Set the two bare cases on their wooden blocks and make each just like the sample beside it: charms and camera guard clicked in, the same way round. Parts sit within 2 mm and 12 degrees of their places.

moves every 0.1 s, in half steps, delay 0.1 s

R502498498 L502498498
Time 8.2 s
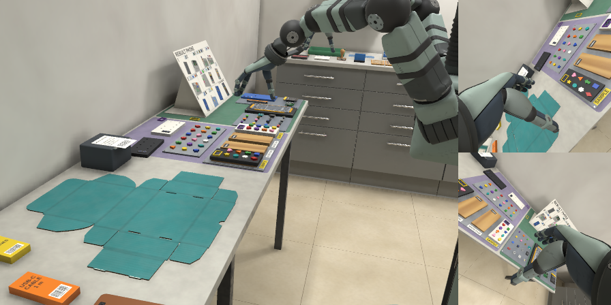C521 R580556660500600500408500539081t513490603i518589604m503590605r489590602e666521656 L519578566500600499592500460081t513510603i518411604m503411605r489410602e583514501

E496510
E486536
E473567
E464590
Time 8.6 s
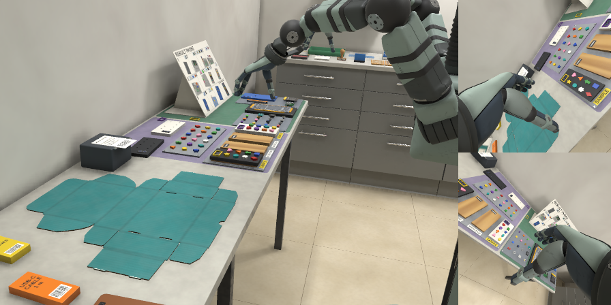C521 R580556660500600500408500539081t513490603i518589604m503590605r489590602e666521656 L519577565500600499592500460081t513510603i518411604m503411605r489410602e583514501

E462594
E470575
hold
hold
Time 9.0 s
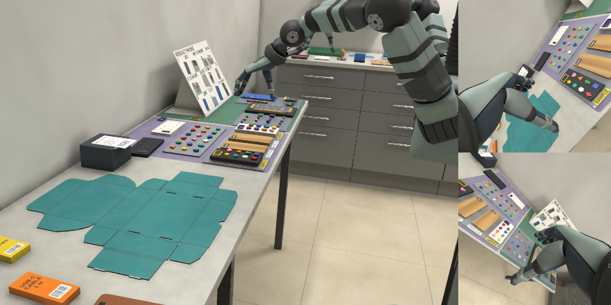C521 R580556660500600500408500539081t513490603i518589604m503590605r489590602e666521656 L519577565500600499592500461081t513510603i518411604m503411605r489410602e583514501

hold
hold
hold
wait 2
L504514479
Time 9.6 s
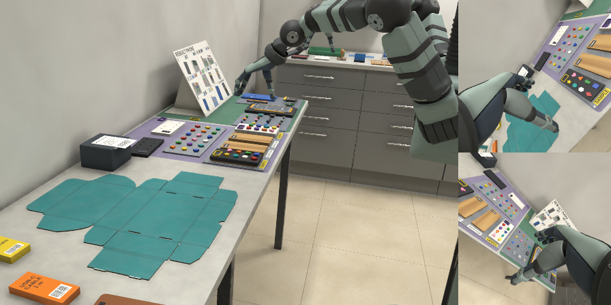C521 R580556660500600500408500539081t513490603i518589604m503590605r489590602e666521656 L519577565500600499592500461081t513510603i518411604m503411605r489410602e583514501

L506528456500498500500
L506542437
L506552422501496502500
L506558415
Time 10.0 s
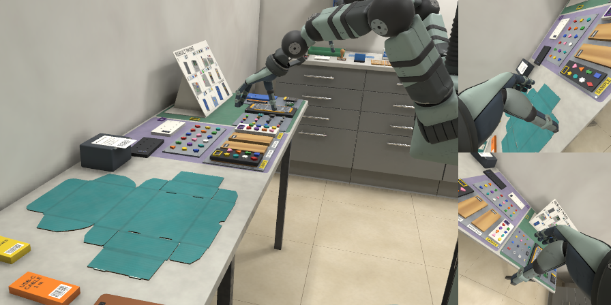C521 R580556660500600500408500539081t513490603i518589604m503590605r489590602e666521656 L520585555500600499592500462081t513510603i518411604m503411605r489410602e583515494

L507558414502498499500
L507560414501496497500
L507560414500496500500
L508558416500496500500
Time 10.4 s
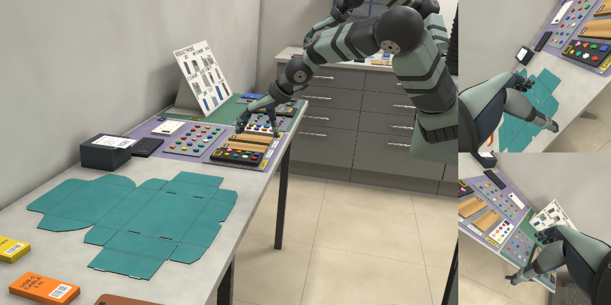C521 R580556660500600500408500539081t513490603i518589604m503590605r489590602e666521656 L522600534500600500593500465081t513510603i518411604m503411605r489410602e583524474

L508554421500496500500
L506544437e503544446
L505530455
L503516477
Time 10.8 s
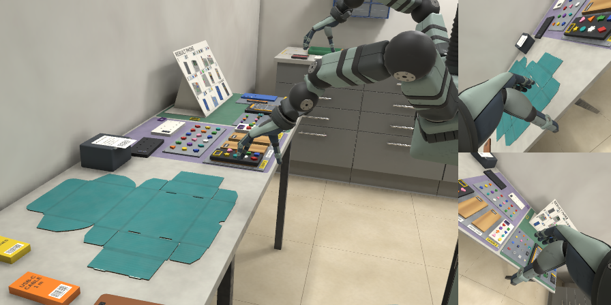C521 R580556660500600500408500539081t513490603i518589604m503590605r489590602e666521656 L523610521500600500594500466081t513510603i518411604m503411605r489410602e584531463

L502504495
L503498501
hold
L502498499500498500500
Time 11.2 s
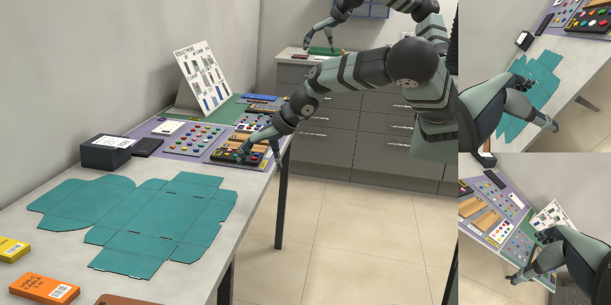C521 R580556660500600500408500539081t513490603i518589604m503590605r489590602e666521656 L523611519500600500594500466081t513510603i518411604m503411605r489410602e584534460

hold
B501499500
B505494501
R503500501 L503498501 B512487503
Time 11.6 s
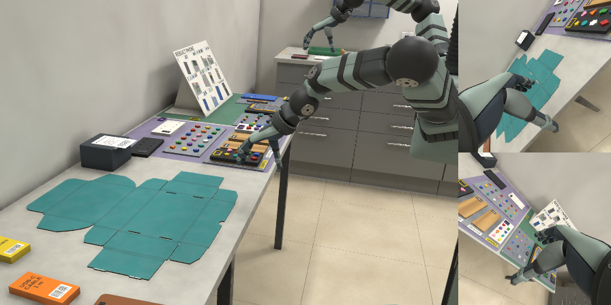C521 R579556660500600501408500539081t513490603i518589604m503590605r489590602e666521658 L522611519500600500594500467081t513510603i518411604m503411605r489410602e584533462

B518481505
B524475506
B529469506
B533464508
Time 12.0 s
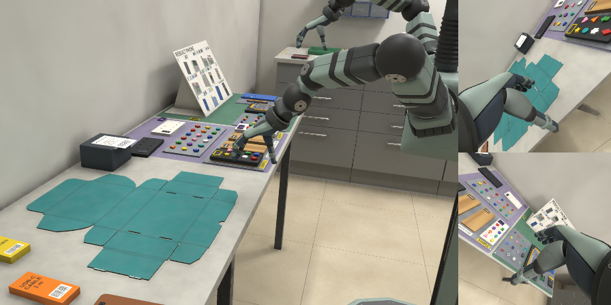C521 R573556671500600500407500537081t513490603i518589604m503590605r489590602e661521667 L519611529500600500595500468081t513510603i518411604m503411605r489410602e582533470

B537460509
B540456510
B543453510
B546451511
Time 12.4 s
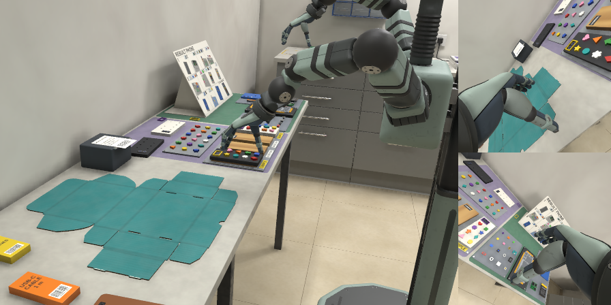C521 R562556692500600501406500535081t513490603i518589604m503590605r489590602e650521689 L511611548500600500596500471081t513510603i518411604m503411605r489410602e576533490

B547451511
B547450511
B546450511
B545451511
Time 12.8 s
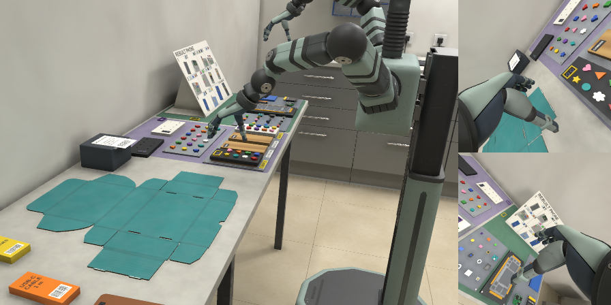C521 R544556720500600500405500531081t513490603i518589604m503590605r489590602e631521724 L499611575500600500597500475081t513510603i518411604m503411605r489410602e565533522

B542455510
B539458509
B536461509
B532466508
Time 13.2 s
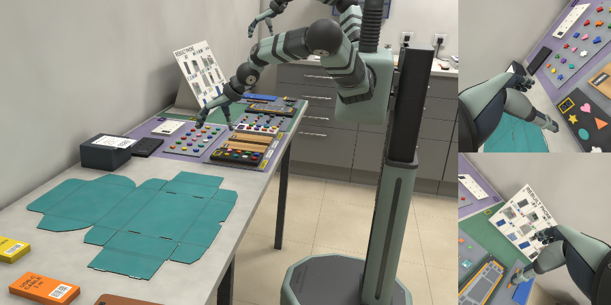C521 R532556739500600500404500529081t513490603i518589604m503590605r489590602e620521742 L490611593500600500597500477081t513510603i518411604m503411605r489410602e559533538

B527471507
B522477505
B516483504
B510489502
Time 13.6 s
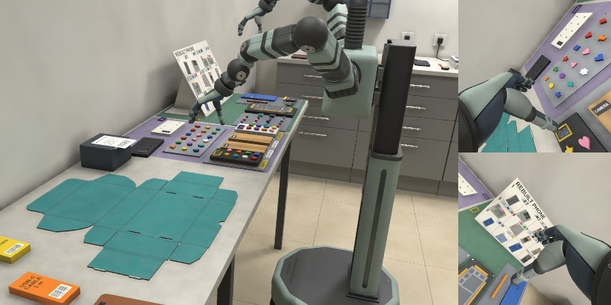C521 R522556753500600500404500527081t513490603i518589604m503590605r489590602e608521760 L483611606500600500598500479081t513510603i518411604m503411605r489410602e553533555

B504495501
hold
hold
hold
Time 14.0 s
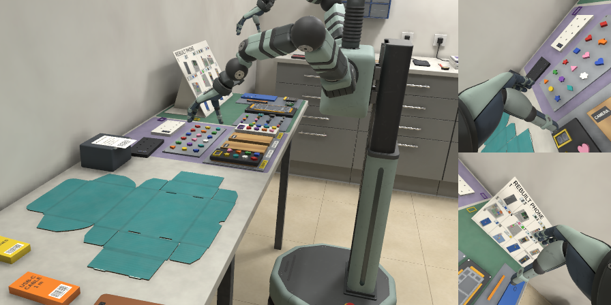C521 R522556754500600500404500526081t513490603i518589604m503590605r489590602e608521762 L483611606500600500598500480081t513510603i518411604m503411605r489410602e552533556

hold
hold
hold
hold
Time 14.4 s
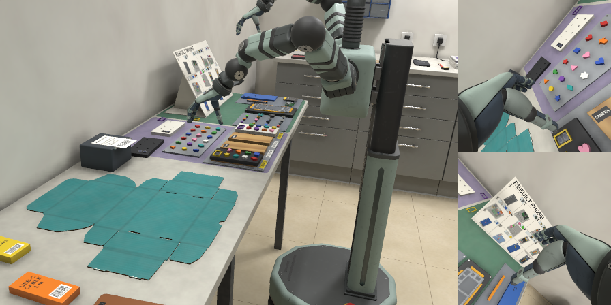C521 R521556754500600500404500526081t513490603i518589604m503590605r489590602e607521761 L483611606500600500598500480081t513510603i518411604m503411605r489410602e552533556

hold
L482504503
L457510508
L433516512
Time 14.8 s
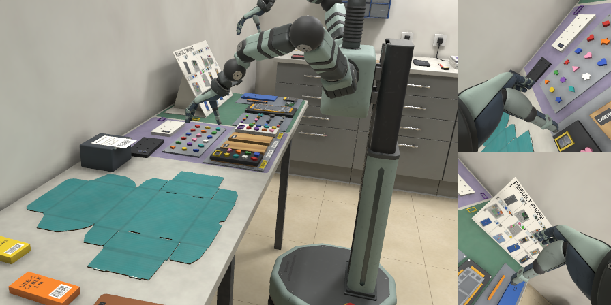C521 R522556753500600500404500526081t513490603i518589604m503590605r489590602e607521761 L478612607500600500598500480081t513510603i518411604m503411605r489410602e548533559

L417518516
L410520519
L407520517
L409520517
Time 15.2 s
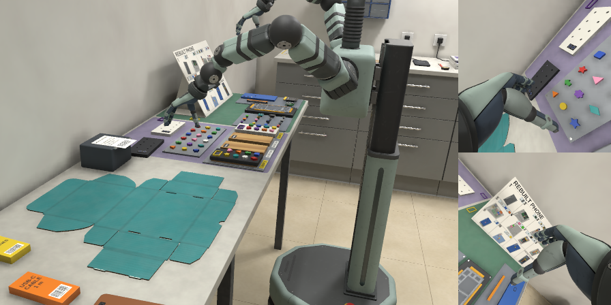C521 R521556754500600500404500526081t513490603i518589604m503590605r489590602e607521761 L461616610501600500598499479081t513510603i518411604m503411605r489410602e538534569

L409520517
L409520517
L409522515
L427528512
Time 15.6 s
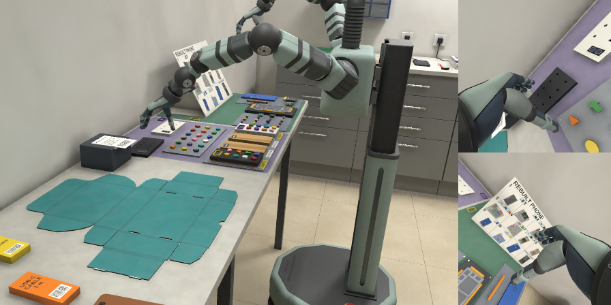C521 R521556754500600500404500526081t513490603i518589604m503590605r489590602e607521761 L440621614501600500598499479081t513510603i518411604m503411605r489410602e526541583

L451532509
L478532502
L495530497
L501518498
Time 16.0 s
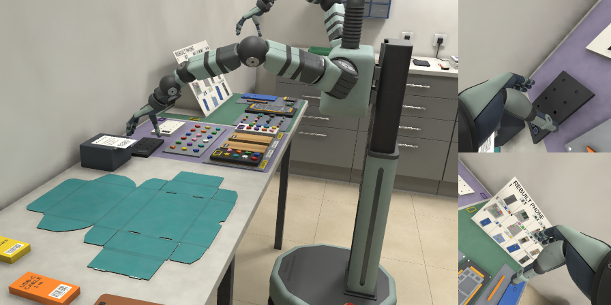C521 R521556754500600500404500526081t513490603i518589604m503590605r489590602e608521761 L431629616500600500598500479081t513510603i518411604m503411605r489410602e518552593

hold
hold
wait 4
L504498499
L506496498
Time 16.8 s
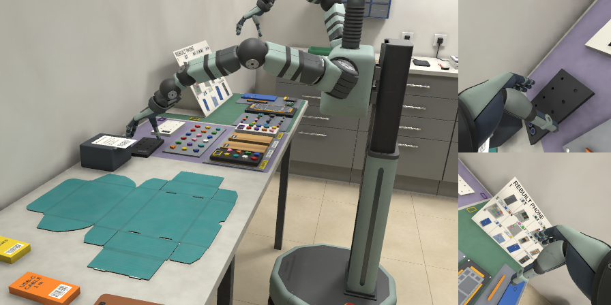C521 R521556754500600500404500526081t513490603i518589604m503590605r489590602e608521761 L431630616500600500598500479081t513510603i518411604m503411605r489410602e518553593

hold
hold
hold
L503510497
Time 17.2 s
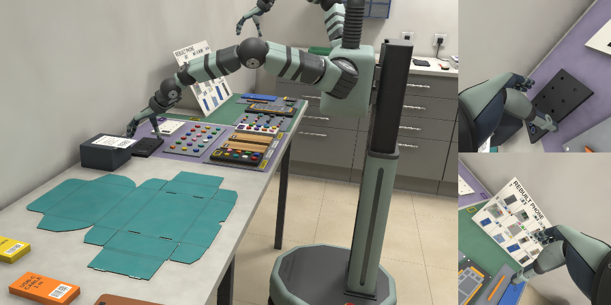C521 R521556754500600500404500526081t513490603i518589604m503590605r489590602e608521761 L431630616500600500598500479081t513510603i518411604m503411605r489410602e518552592

L503522497
L503526497502500499500
L503522497
L503520497
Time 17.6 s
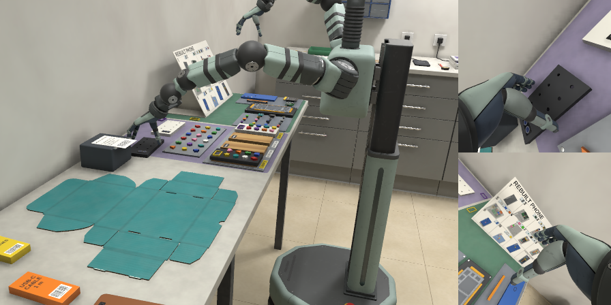C521 R521556754500600500404500526081t513490603i518589604m503590605r489590602e608521761 L431635615500600500598500479081t513510603i518411604m503411605r489410602e517555592

L504516499
L502508499
L502502499
hold
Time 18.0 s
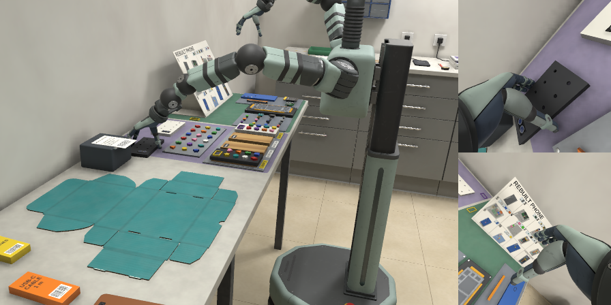C521 R521556754500600500404500526081t513490603i518589604m503590605r489590602e608521761 L431638615500600500598500479081t513510603i518411604m503411605r489410602e517557592

hold
Lt500497501i500503501m500503500r500504500
Lt500496501i500505501m500505500r500505500
Lt500495501m500505500r500505500
Lt500495500i500505500m500505500r500505500
Lt500496501i500502500m500501500r500505500
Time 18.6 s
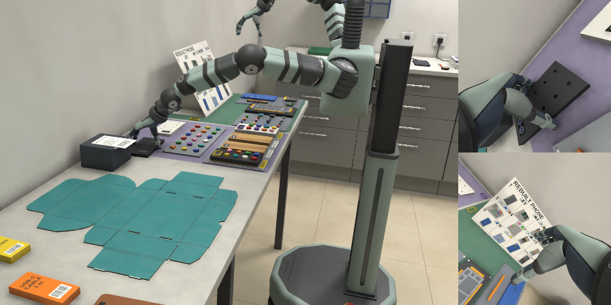C521 R521556754500600500404500526081t513490603i518589604m503590605r489590602e608521761 L431638615500600500598500479078t513506604i518416605m503415605r490415602e517557592

Lt500488502i500506501m500502500r500505500
Lt500479502i500510502m500504500r500503500
Lt500476502i500512502m500506500r500503501
L502490499t500476501i500513502m500507501r500504501
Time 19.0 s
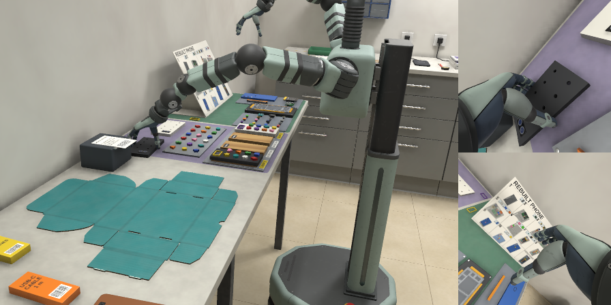C521 R521556754500600500404500526081t513490603i518589604m503590605r489590602e608521761 L431638615500600501598500479074t513504605i518417605m503417605r489417602e517557592

L502476499
L506456500500504500500i500514501m500507500
L515436500500506500500t499478501
L531438500500514500500e519460472
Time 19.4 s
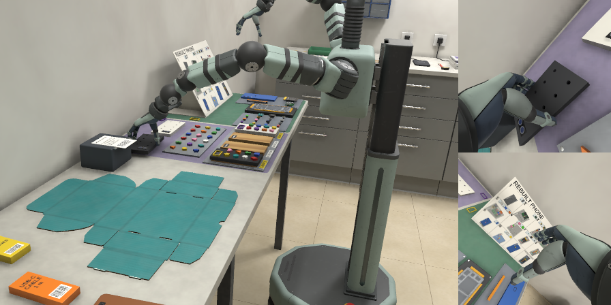C521 R521556754500600500404500526081t513490603i518589604m503590605r489590602e608521761 L432633615500600501598500478073t514503605i518417606m503417606r489417602e518554591

L550460501500526500500e525466456
L562484498500534500500e528474451
L564494499500536500500e527482453
L565496501500536500500
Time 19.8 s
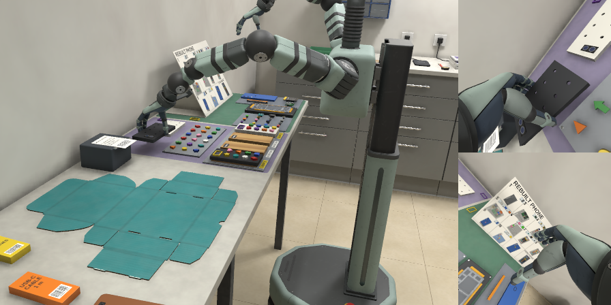C521 R521556754500600500404500526081t513490603i518589604m503590605r489590602e608521762 L441624615500600500592500461073t513503605i518418605m503417605r489417602e524545582

L565498501500534500500
L565498501500534500500
L565498501500536500500
L565498501500536500500
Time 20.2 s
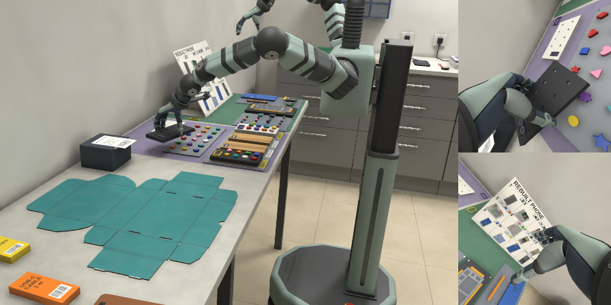C521 R521556754500600500404500526081t513490603i518589604m503590605r489590602e607521761 L455624615500600500579500438073t513503605i518418605m503417605r489417602e530542572

L564498499500534500500
L564498499500534500500
L566498500500536500500
L565498501500534500500
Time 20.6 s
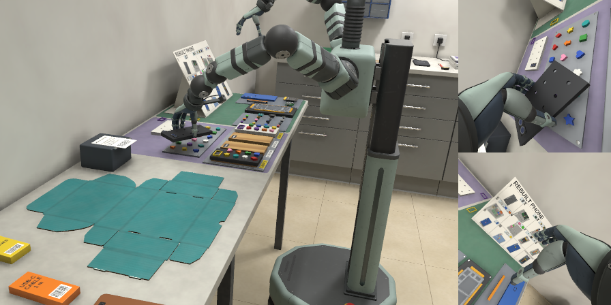C521 R521556754500600500404500526081t513490603i518589604m503590605r489590602e607521761 L471624615500600500557500418073t513503605i518418605m503417605r489417602e538540564

L565498501500534500500
L565498501500536500500
L566498498500536500500e519498485
L566498498499534498500e519498485
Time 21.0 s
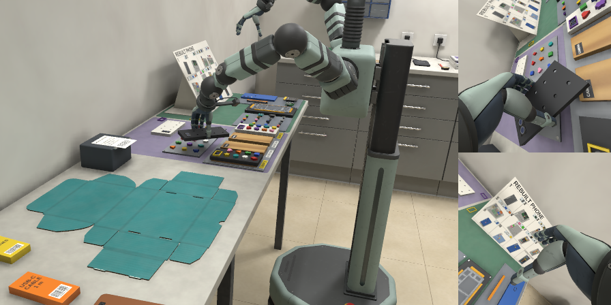C521 R521556754500600500404500526081t513490603i518589604m503590605r489590602e607521761 L483624616499600500536501407073t513503605i518418605m503417605r489417602e542538561

L565498501499534498500
L565500501500536500500
L565498501500536500500t498477501i499513502r501504500
L565498501500534500500
